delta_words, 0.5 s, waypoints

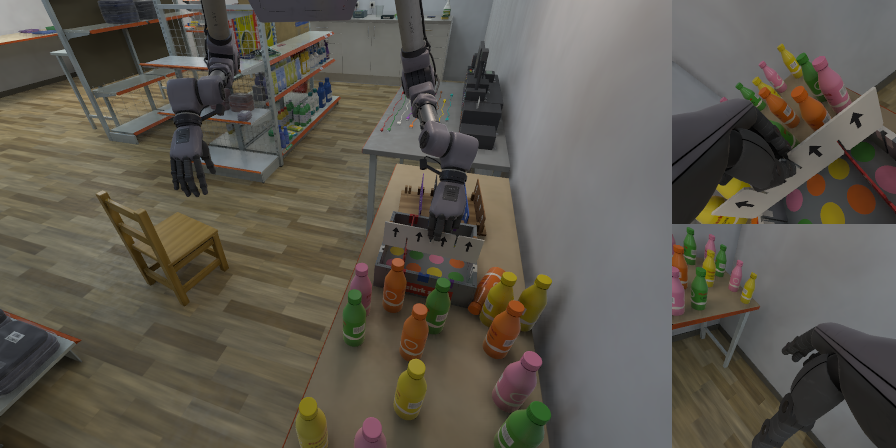R -352 431 740, 11 99 -4, 5 -5 -100, 96, tips 15 -12 123, 26 105 124, 5 106 125, -16 106 122, -40 102 103. L 242 545 636, -2 100 -8, 37 8 92, 0, tips 15 -39 124, 21 -51 125, 5 -51 125, -12 -42 56, -28 -39 51. Base. Camera 1496, -1 62 78, 100 2 0

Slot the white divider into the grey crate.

R left 1 near 1 L down 33 near 1 tipaway 1 tipright 2 open 1t504471486i499515493m500515491r500501501l500500500 B500500500
